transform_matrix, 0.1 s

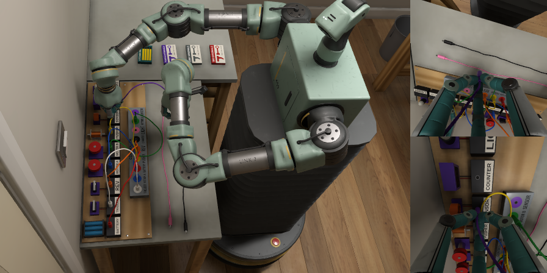R 627 -129 67, -2 -4 -100, -87 49 -1, 1, tips 0 -12 147, 5 4 146, -5 5 146. L 411 -51 149, -3 -6 -100, -71 71 -2, 0, tips 0 12 147, 5 -5 146, -4 -3 145. Base. Camera 534 718 1297, -16 -51 -85, -99 10 12
right matrix: -0.492 -0.870 -0.016 0.627 -0.870 0.492 -0.038 -0.129 0.041 -0.005 -0.999 0.067; gripper: 0.001; thumb: 0.000 -0.012 0.147; index: 0.005 0.004 0.146; middle: -0.005 0.005 0.146
left matrix: -0.705 -0.709 -0.034 0.411 -0.706 0.705 -0.064 -0.051 0.069 -0.021 -0.997 0.149; gripper: 0.000; thumb: 0.000 0.012 0.147; index: 0.005 -0.005 0.146; middle: -0.004 -0.003 0.145
base: 0.000 0.000 0.000

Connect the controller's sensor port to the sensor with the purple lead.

right matrix: -0.492 -0.870 -0.017 0.627 -0.869 0.493 -0.038 -0.129 0.042 -0.004 -0.999 0.066; gripper: 0.009; thumb: 0.000 -0.017 0.146; index: 0.008 0.006 0.146; middle: -0.008 0.007 0.146
left matrix: -0.705 -0.709 -0.035 0.411 -0.706 0.705 -0.063 -0.051 0.069 -0.020 -0.997 0.149; thumb: 0.000 -0.003 0.139; index: -0.010 0.006 0.135; middle: 0.009 0.006 0.135
